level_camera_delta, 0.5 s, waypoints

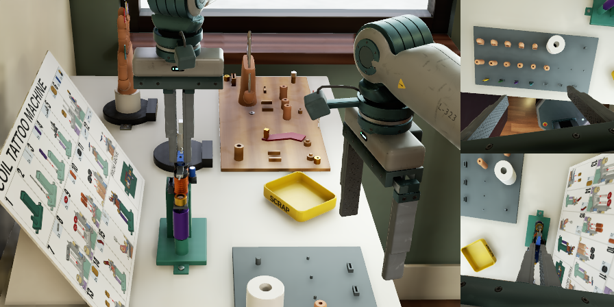R -69 597 1026, 0 100 0, -100 0 -2, 10. L 188 590 803, 0 100 0, -26 0 97, 128. Base. Camera 767, 1 50 86, 100 -1 0

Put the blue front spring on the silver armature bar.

R500505500500500500498 L500500500 B500500500
